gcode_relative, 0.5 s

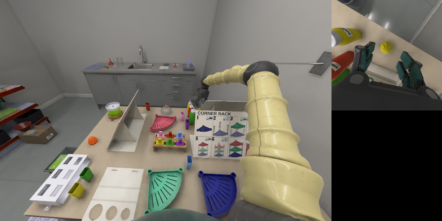R 846 -688 85, 1 0 -100, -23 -97 0, 68. Base. Camera 132 -34 657, 76 -30 -58, -37 -93 0

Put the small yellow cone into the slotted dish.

G91 G1 X-0.3 Y0.9 Z-26.5
